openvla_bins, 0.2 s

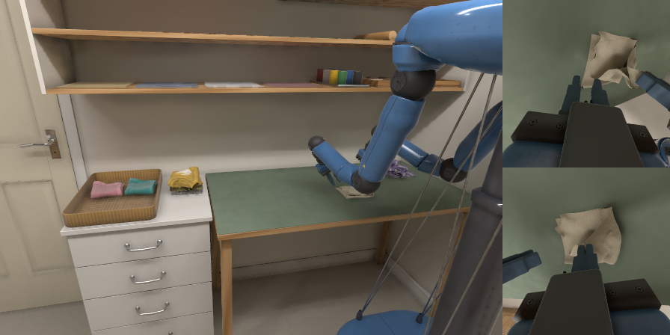R 533 31 1392, -22 85 48, 96 10 27, 2. L 405 64 1367, 50 76 41, 84 -54 -3, 22. Base. Camera 620, 2 -93 -36

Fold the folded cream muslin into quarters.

126 134 117 132 129 128 8 118 124 119 126 125 136 59 128 128 128
